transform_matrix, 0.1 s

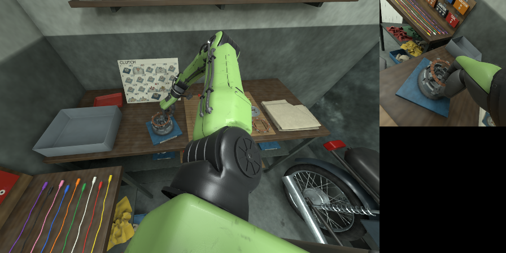R 409 -497 112, 2 1 -100, 67 74 2, 4, tips 15 33 124, 16 59 125, 7 45 63, -10 43 56. Base. Head -66 52. Camera 80 -69 677, 25 -56 -79, -91 -41 0
matrix: -0.738 0.674 0.017 0.409 0.674 0.738 0.010 -0.497 -0.006 0.018 -1.000 0.112; gripper: 0.004; thumb: 0.015 0.033 0.124; index: 0.016 0.059 0.125; middle: 0.007 0.045 0.063; ring: -0.010 0.043 0.056
base: 0.000 0.000 0.000
head: -1.153 0.909

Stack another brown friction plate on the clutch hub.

matrix: -0.740 0.672 0.017 0.410 0.673 0.740 0.015 -0.497 -0.003 0.023 -1.000 0.106; gripper: 0.000; thumb: 0.016 0.048 0.120; index: 0.018 0.046 0.121; ring: -0.010 0.042 0.056
